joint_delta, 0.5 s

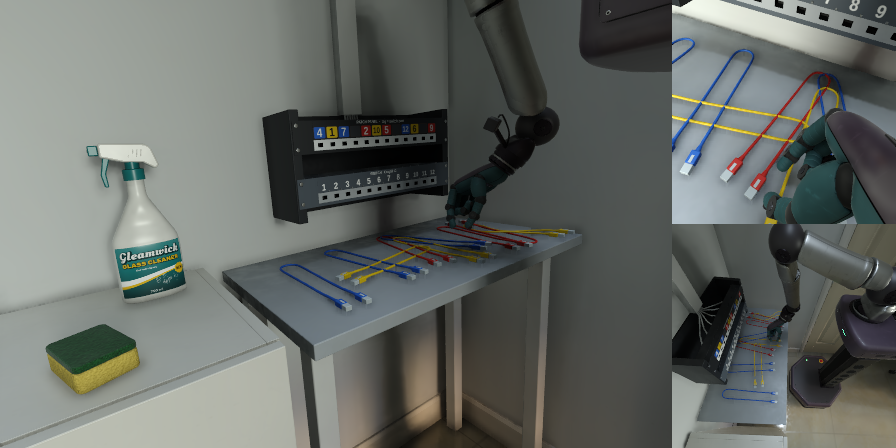R joints 4 76 -23 112 -55 -62 56, 433 -36 862, -9 45 -89, 100 3 -9, 12, tips 15 28 124, 15 66 126, 6 44 74, -10 40 66, -21 39 60. Torso joints 871. Base. Camera -43 588 1031, 82 -53 -20, -56 -83 -8

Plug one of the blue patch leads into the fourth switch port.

R389535479300186446551499t500500500i500500500m500500499r500500500l500500500 B500500500
